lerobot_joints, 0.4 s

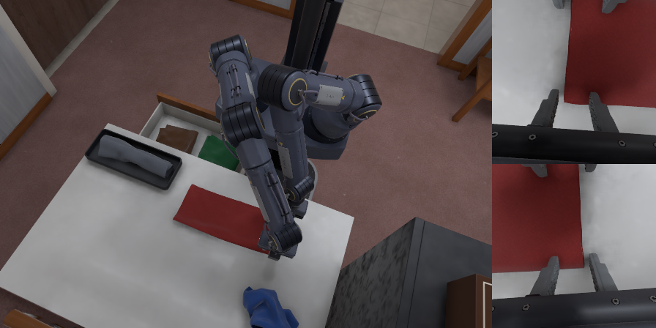R joints -31 83 3 60 -25 57 -133, 487 122 823, -7 -6 -100, -6 100 -6, 41. L joints -49 71 -48 122 -91 -27 120, 370 116 824, 7 -5 -100, 6 -100 5, 41. Torso joints 590. Base. Camera 804 98 1940, -45 -13 -88, -36 93 5
{"right_j1.pos": -31.3, "right_j2.pos": 82.7, "right_j3.pos": 3.0, "right_j4.pos": 60.0, "right_j5.pos": -25.0, "right_j6.pos": 56.8, "right_j7.pos": -133.1, "right_grip.pos": 37, "left_j1.pos": -49.1, "left_j2.pos": 71.3, "left_j3.pos": -47.6, "left_j4.pos": 121.9, "left_j5.pos": -90.5, "left_j6.pos": -27.1, "left_j7.pos": 119.9, "left_grip.pos": 37, "t1.pos": 589.6, "forward.pos": 0.0, "left.pos": 0.0, "turn_left.pos": 0.0}

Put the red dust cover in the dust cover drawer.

{"right_j1.pos": -31.0, "right_j2.pos": 84.0, "right_j3.pos": 2.9, "right_j4.pos": 59.2, "right_j5.pos": -25.2, "right_j6.pos": 56.1, "right_j7.pos": -133.3, "right_grip.pos": 37, "left_j1.pos": -47.1, "left_j2.pos": 72.1, "left_j3.pos": -45.5, "left_j4.pos": 121.4, "left_j5.pos": -87.4, "left_j6.pos": -25.5, "left_j7.pos": 116.7, "left_grip.pos": 37, "t1.pos": 589.8, "forward.pos": 0.0, "left.pos": 0.0, "turn_left.pos": 0.0}
